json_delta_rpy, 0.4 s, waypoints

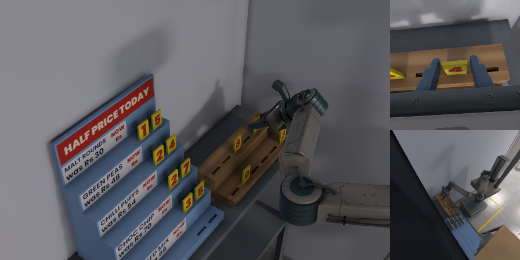R 707 -56 103, 75 10 -66, 13 -99 0, 46. Camera 2 970 1121, 52 -55 -65, -72 -69 0

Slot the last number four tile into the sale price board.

{"arm": {"position": {"x": 0.3, "y": 0.1, "z": -0.3}, "grip": 0.23}}
